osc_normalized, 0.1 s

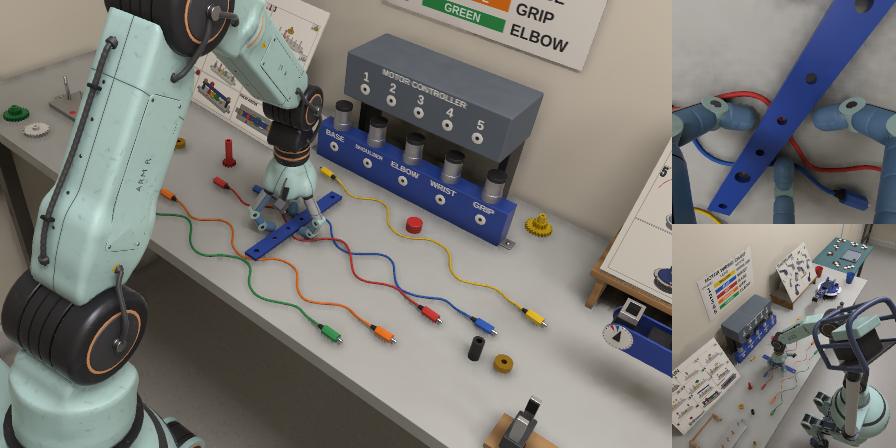R 407 60 3, 1 -1 -100, -2 100 -1, 50, tips 0 -33 134, 29 17 134, -29 17 134. Base. Camera -253 -500 729, 63 44 -64, 62 -78 8

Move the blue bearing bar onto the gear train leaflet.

[0.000, 0.000, 0.000, 0.000, 0.000, 0.000, 0.28, 0.000, 0.000, 0.000, 0.000, 0.000, 0.000, 0.000, 0.000, 0.000, 0.000, 0.000, 0.000]
